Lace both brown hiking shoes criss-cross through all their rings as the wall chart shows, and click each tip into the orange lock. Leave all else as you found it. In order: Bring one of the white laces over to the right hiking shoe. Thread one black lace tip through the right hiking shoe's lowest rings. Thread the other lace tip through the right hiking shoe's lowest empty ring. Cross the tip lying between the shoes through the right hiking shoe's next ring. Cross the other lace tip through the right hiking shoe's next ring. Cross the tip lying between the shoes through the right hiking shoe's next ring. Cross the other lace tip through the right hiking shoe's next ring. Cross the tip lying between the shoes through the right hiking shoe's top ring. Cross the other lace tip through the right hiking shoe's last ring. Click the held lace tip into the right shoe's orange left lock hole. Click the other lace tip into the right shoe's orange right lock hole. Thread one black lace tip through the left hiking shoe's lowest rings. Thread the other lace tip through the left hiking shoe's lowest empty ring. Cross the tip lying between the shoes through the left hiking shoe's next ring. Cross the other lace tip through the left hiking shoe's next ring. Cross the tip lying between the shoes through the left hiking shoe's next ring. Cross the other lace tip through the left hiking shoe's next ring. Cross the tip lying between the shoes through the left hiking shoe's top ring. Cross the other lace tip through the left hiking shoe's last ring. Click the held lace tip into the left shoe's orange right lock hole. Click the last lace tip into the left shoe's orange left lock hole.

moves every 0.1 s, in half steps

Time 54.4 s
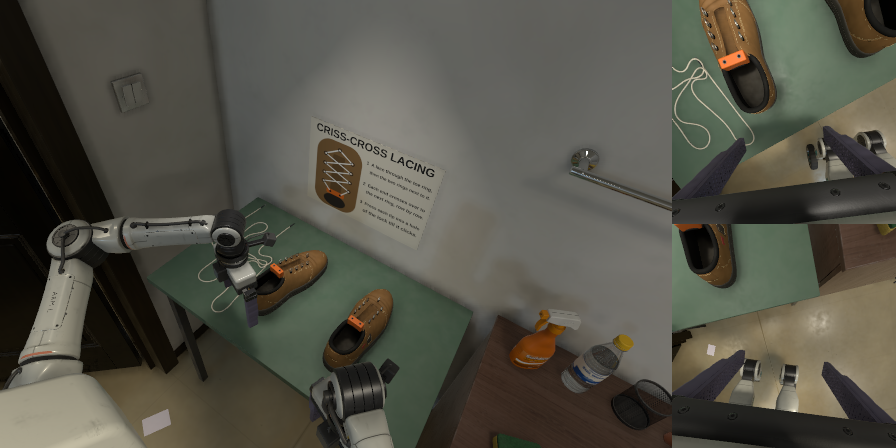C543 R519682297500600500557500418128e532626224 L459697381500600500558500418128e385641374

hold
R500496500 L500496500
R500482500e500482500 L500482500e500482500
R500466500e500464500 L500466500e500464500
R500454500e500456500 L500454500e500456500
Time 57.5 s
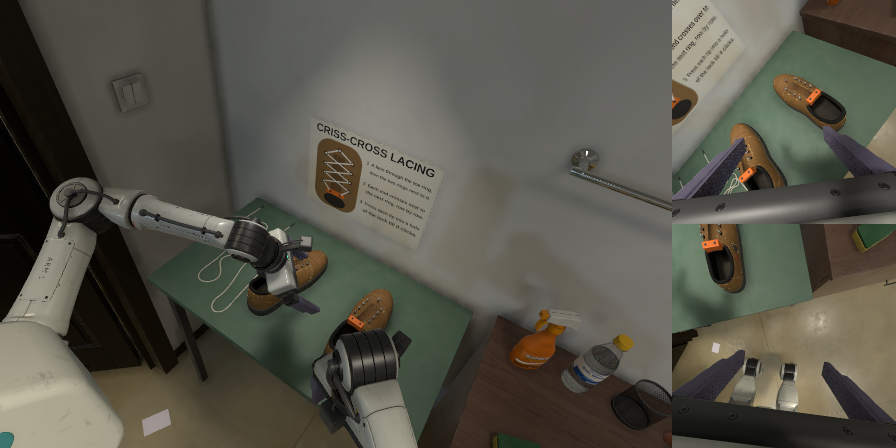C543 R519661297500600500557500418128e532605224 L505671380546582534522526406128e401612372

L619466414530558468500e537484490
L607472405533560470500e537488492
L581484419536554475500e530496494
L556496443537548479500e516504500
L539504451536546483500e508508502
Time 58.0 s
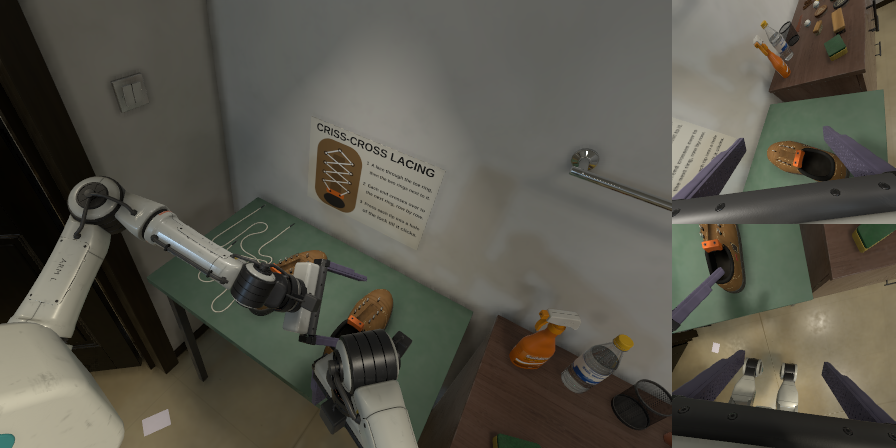C543 R519661297500600500557500418128e532605224 L531665359578558524485555418128e410609370

L530502449536548483500e501510504
L525474462532548476500e479514510
L513434495521544468500e448518515
L496406526516538465500e425522516
L479400540516534465500e417526513
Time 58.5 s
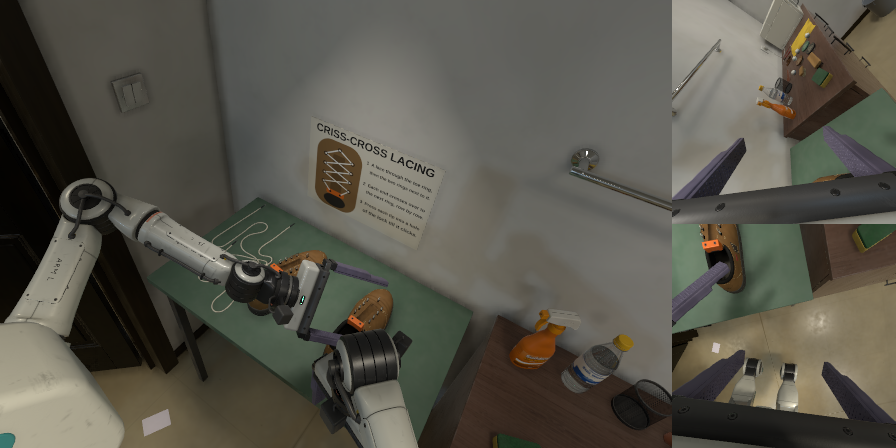C543 R519661297500600500557500418128e532605224 L535653354595532500473580446128e401613373

L462408541518532465500
L445422537521532470500
L430438530524532473500
L427460498529538480500e434540500
L438490437533548491500e465526501
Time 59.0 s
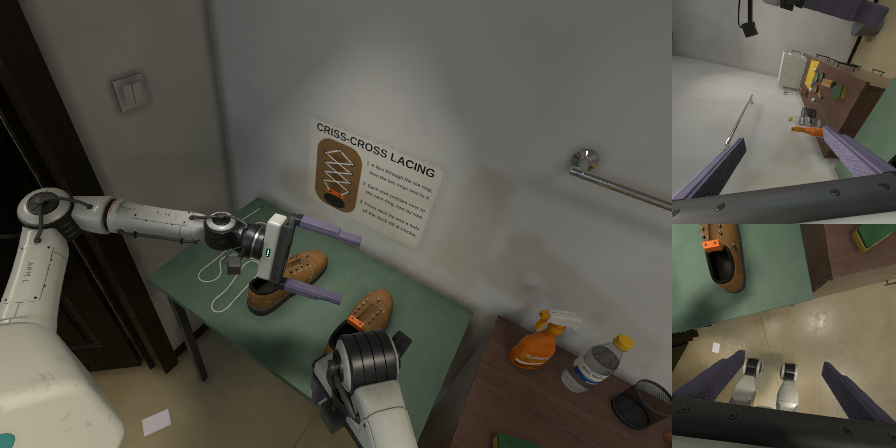C543 R519661297500600500557500418128e532605224 L519634361596510473483595473128e380622373

L453526379535556508500e502500500
L457552358538558521500e524484501
L452572373541554527500e532484503
L444584400540548531500e534482501
L439588431542542532500e533482501
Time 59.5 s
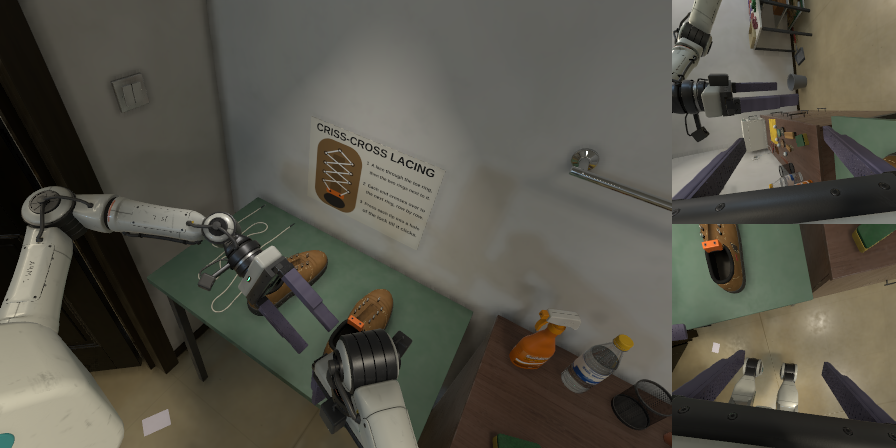C543 R519661297500600500557500418128e532605224 L505649329568542439463590522128e385619374

L439586462546534533500e531484501
L441582487548526533500e531484499
L449574509547520531500e529486498
L455562527545514526500e527488498
L463550539546510522500e525488497
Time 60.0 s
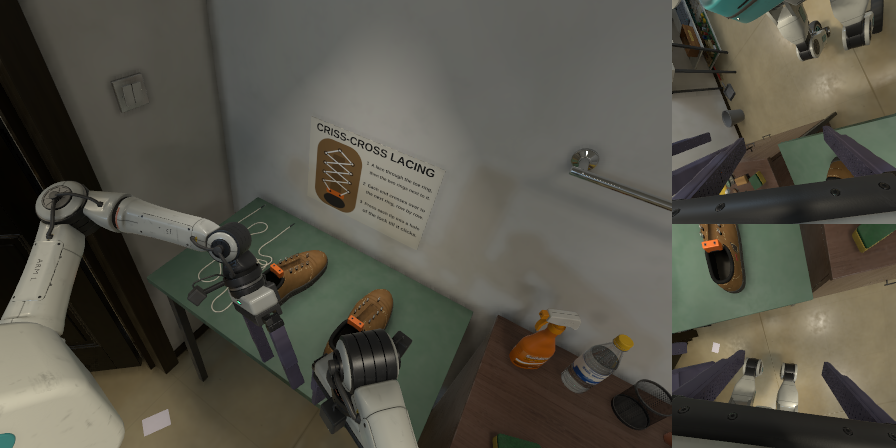C543 R519661297500600500557500418128e532605224 L490670327536582455451558566128e392616373

L471538547545506520500e525492499
L478528553541500517500e525490497
L483518551540498513500e519490498
L487510550537498510500e517492498
L492504547531496507500e517494498
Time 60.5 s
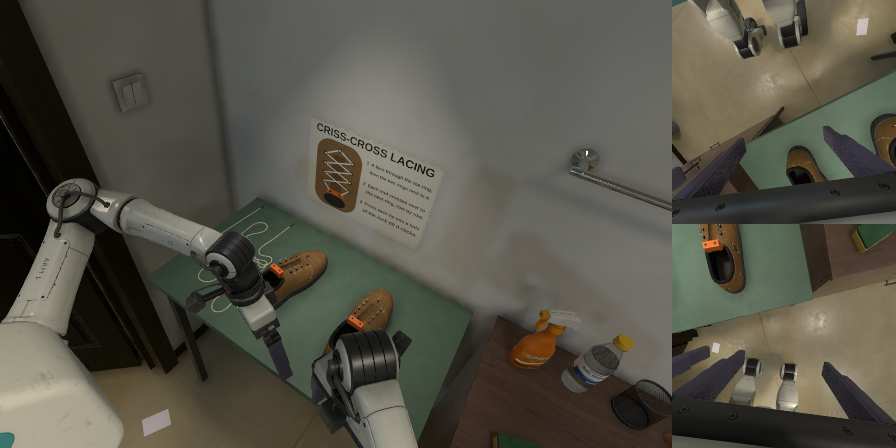C543 R519661297500600500557500418128e532605224 L484677341522597490446521582128e398613373

L497498542528496504500e513494497
L499494534524496503500e513494497
L498494528520496502500e511496498
L499494522514498501500e506498499
L501496515510498500500e504498499
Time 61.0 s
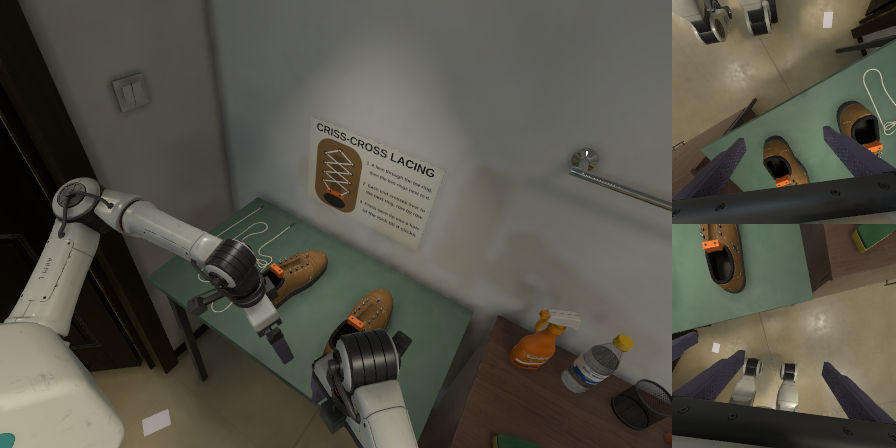C543 R519661297500600500557500418128e532605224 L484676351520597511443502582128e401612372

L500498508
hold
hold
hold
B500500504
B500500515
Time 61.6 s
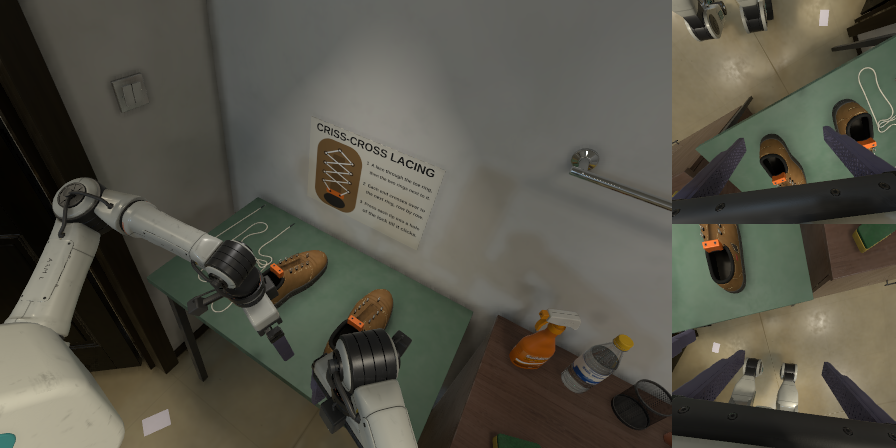C543 R519661297500600500558500418128e532605224 L483676352520597514442500581128e401612372

B500500529
R500500502 L498500502 B500500543
B500500554
R498500502 L498500502 B500500562
B500500568
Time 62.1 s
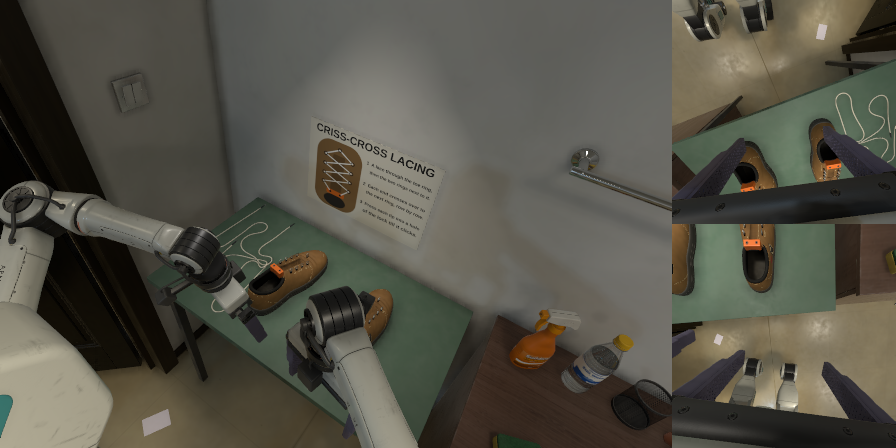C543 R508661313500600500571500430128e534605244 L463676361517597517429500570128e379612367

B500500571
B500500571
B500500567
B500500560
B500500551
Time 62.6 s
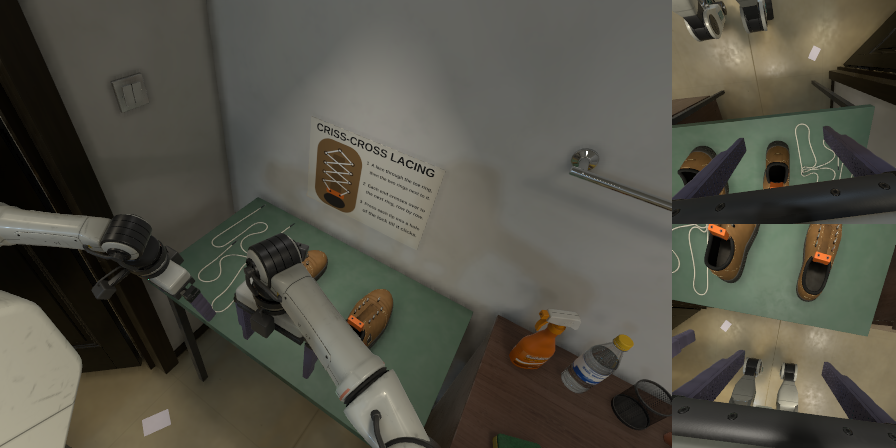C543 R489661332500600500586500449128e530605273 L434676367513597520414500551128e348612351

B500500540
R502500500 B500500526
L502500500 B500500512
R502500498 L504500499 B505500502
R502500498 B514500499
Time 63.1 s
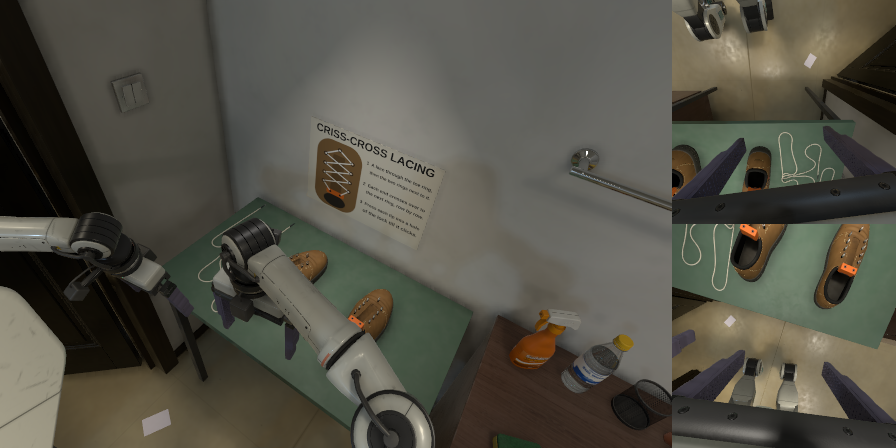C543 R479661339500600500591500458128e528605282 L421676368510597522409500542128e340612345

B526500499
B537500500
B546500501
B554500501
B560500501
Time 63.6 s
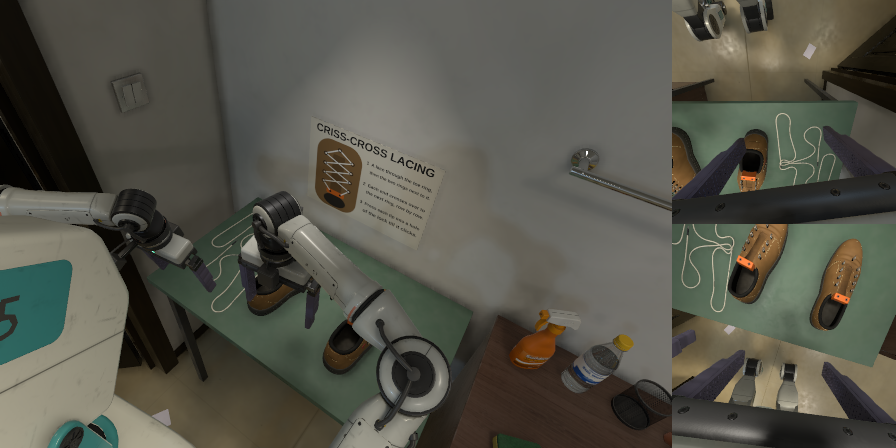C543 R489661358500600500591500458128e537605302 L431676388510597522409500542128e349612364

B563500500
B564500500
B563500500
B560500501
B555500501
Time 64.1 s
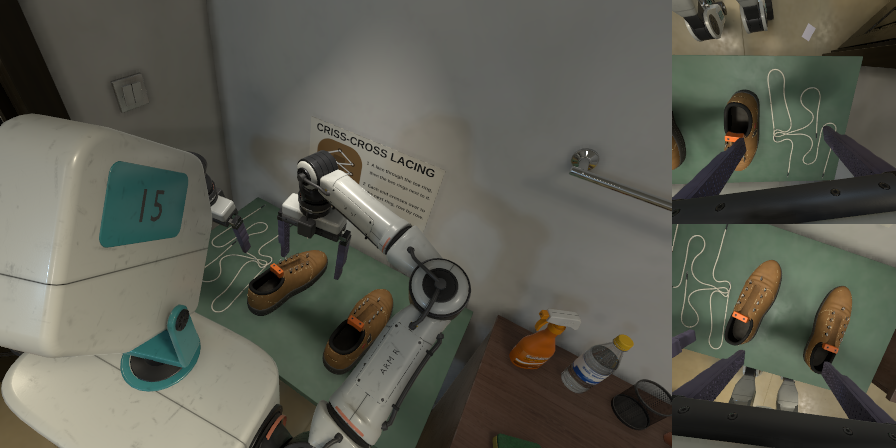C543 R503661390500600500591500458128e551605334 L445676420510597522409500541128e364612396

B547500500
B538500500
B528500500
B517500500
B507500499
